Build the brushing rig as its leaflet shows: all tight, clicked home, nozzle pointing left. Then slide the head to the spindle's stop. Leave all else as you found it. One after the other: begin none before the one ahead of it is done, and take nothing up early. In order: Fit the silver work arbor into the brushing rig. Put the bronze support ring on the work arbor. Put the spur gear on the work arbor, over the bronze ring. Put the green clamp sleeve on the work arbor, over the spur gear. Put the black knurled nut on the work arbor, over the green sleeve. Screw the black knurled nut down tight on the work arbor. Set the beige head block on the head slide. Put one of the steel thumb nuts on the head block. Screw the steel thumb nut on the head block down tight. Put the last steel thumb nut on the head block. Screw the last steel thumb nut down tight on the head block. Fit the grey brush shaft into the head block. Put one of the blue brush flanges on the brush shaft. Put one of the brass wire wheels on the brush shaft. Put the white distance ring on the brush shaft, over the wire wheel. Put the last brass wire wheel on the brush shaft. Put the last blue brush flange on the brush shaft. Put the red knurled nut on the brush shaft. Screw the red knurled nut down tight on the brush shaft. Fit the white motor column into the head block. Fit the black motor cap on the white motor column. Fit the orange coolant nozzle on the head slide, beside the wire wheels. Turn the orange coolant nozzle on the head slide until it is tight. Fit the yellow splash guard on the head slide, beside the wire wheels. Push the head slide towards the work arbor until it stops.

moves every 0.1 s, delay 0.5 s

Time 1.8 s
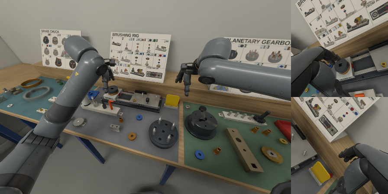C541 R548572356500600501493499600096t517487622i529606624m506607625r482607621e619534271 L451572360500600500507500400096t517513622i529394623m506393625r482393621e408586288 E496541

hold
R500498500 L500498500
R500492500e500493500 L500492500e500493500
R500485500e500484500 L500485500e500485500
R500479499e500479500 L500479499e500479500
R500474499e500478500 L500475499e500477501
R500475500e500478500 L500474500e501476502
R500476500e500478501 L500476500e500477501
R500479500e500478500 L500479500e500479500
R499480500e500479500 L500480500e500480500
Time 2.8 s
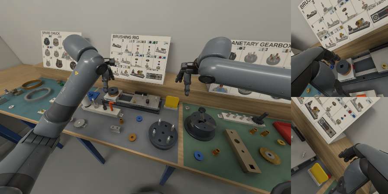C541 R548571356500600500493500600096t517487622i529606624m506607625r482607621e619533270 L451571360500600500507500400096t517513622i529394623m506393625r482393621e408586288 E496541

R499480500e500480500 L500481500e500481500
R500481500e500481500 L500481500e500481500
R501481500e500481500 L500481500e500481499
R501480500e500480500 L500479500e500479499
R500480499e500479500 L500480499e499479499
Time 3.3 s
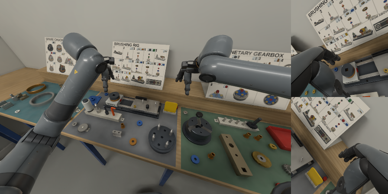C541 R548570356500600500493500600096t517487622i529606624m506607625r482607621e619534271 L451570360500600500507500400096t517513622i529394623m506393625r482393621e408586289 E496541

R499484499e500480500 L500484499e499482497
R499491500e500487500 L499491500e499489498
hold
hold
hold
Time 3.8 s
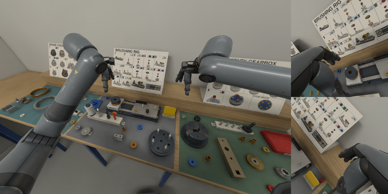C541 R548570356500600500493500600096t517487622i529606624m506607625r482607621e619535271 L451571360500600500507500400096t517513622i529394623m506393625r482393621e408586289 E496541

hold
hold
R509495495500497500500 L492498493500501500500e489497493
R520491491500494500500 L482496487500503500500e477493486
R529487487500492500500 L473493481500505500500e464487477
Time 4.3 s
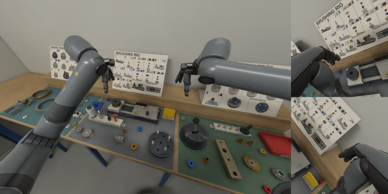C541 R548572356500600500493500600096t517487622i529606623m506607625r482607621e619533271 L451572360500600500507500400096t517513622i529394623m506393625r482393621e408586288 E496541

R531485485500491500500 L467491476500505500500e456481468
R527486487500492500500 L463490474500506500500e454476460
R520491491499494500500 L463491474500506500500e459476456
R511495496499496500500 L465492476500506500500e471484461
L468492478500505500500
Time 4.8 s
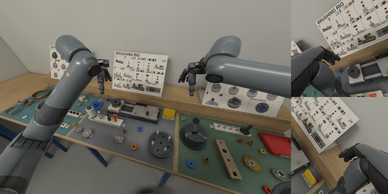C541 R554570353500600500487500599096t517487622i529606623m506607625r482607621e620532265 L446571356500600500504500400096t517513622i529394623m506393625r482393621e403585285 E496541

L474494483500504500500
L481495488499503500500e492498482
R501500500 L490497494e494495489
L497499498
L500500500
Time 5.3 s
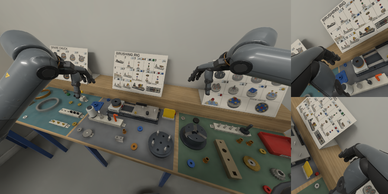C541 R565564349500600500476500597096t517487622i529606623m506607625r482607621e622527251 L427566343500600501493501400096t517513622i529394623m506393625r482393621e382574265 E496541

hold
hold
Le494489492
Le489477484
Le489473482
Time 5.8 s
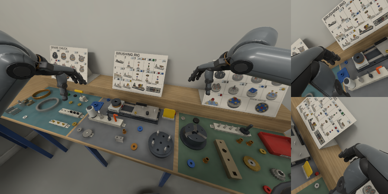C541 R565565349500600500476500597096t517487622i529606623m506607625r482607621e622527251 L420565339500600500490500401096t517513622i529394623m506393625r482393621e379574257 E496541

Le490471480
R500500500 Le492469481
Le495477486
hold
hold
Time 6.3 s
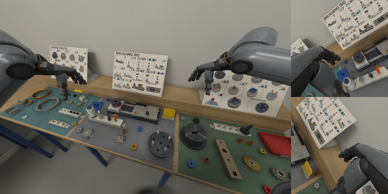C541 R565565349500600500476500597096t517487622i529606623m506607625r482607621e622527251 L420565339500600500490500401096t517513622i529394623m506393625r482393621e376569254 E496541

hold
L500500500
hold
E495500
E474501
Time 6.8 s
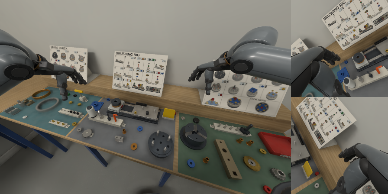C541 R565564349500600500476500597096t517487622i529606623m506607625r482607621e622527251 L420564339500600500490500401096t517513622i529394623m506393625r482393621e373556246 E496541

E442502
E408503
E383503
E374503
E382503
E406503
E441502
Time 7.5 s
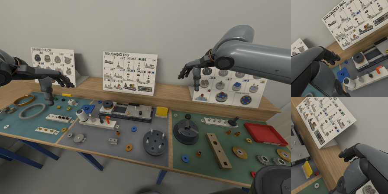C541 R554564354500600500467500594096t517487622i529606623m506607625r482607621e620527262 L410564331500600500499500400096t517513622i529394623m506393625r482393621e372557234 E491541

hold
hold
hold
hold
hold
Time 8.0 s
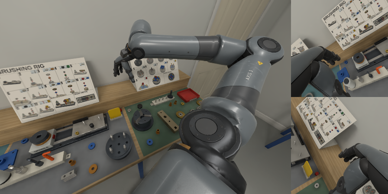C542 R467564361500600500417500555096t517487622i529606623m506607625r482607621e576527327 L367564256500600500560500420096t517513622i529394623m506393625r482393621e395556156 E454542

hold
E502500
E516500
E541500
E574500
E605500
E631500
E646500
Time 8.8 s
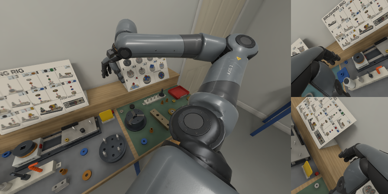C542 R459564359500600500413500550096t517487622i529606623m506607625r482607621e570526332 L366564248500600500564500424096t517513622i529394623m506393625r482393621e400556150 E450542

E651500
E644500
E626500
E598500
E562500
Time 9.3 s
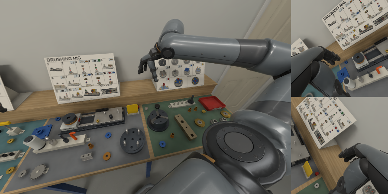C542 R503564365500600500434500575096t517487622i529606623m506607625r482607621e599526304 L379564290500600500537500407096t517513622i529394623m506393625r482393621e379556186 E469542

hold
hold
hold
hold
hold
